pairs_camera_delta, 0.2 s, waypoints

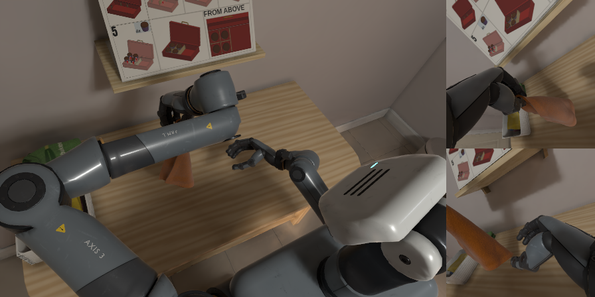R 34 33 944, -90 41 15, -27 -79 54, 39, tips 16 19 124, 26 75 124, 6 75 125, -15 75 121. L -116 -59 763, -25 66 71, 63 67 -39, 0, tips 16 -43 122, 24 -57 124, 6 -55 124, -13 -51 121. Base. Camera 1757, 10 -58 -81

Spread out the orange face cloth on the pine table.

R: position x=-2 y=-2 z=+1 rotation rx=-0.4 ry=-0.5 rz=-0.3 grip=+1 thumb thumb_x=+0 thumb_y=+1 thumb_z=+0 index index_x=+0 index_y=+0 index_z=+0 middle middle_x=+0 middle_y=+0 middle_z=+0 ring ring_x=+0 ring_y=+0 ring_z=+0 | L: position x=-1 y=+1 z=+0 rotation rx=-0.7 ry=+2.6 rz=+3.0 thumb thumb_x=+5 thumb_y=-31 thumb_z=-17 index index_x=-2 index_y=+18 index_z=-8 middle middle_x=+0 middle_y=+9 middle_z=-5 ring ring_x=+0 ring_y=+0 ring_z=+0 | base forward=+0 left=+0 turn_left=+0.0
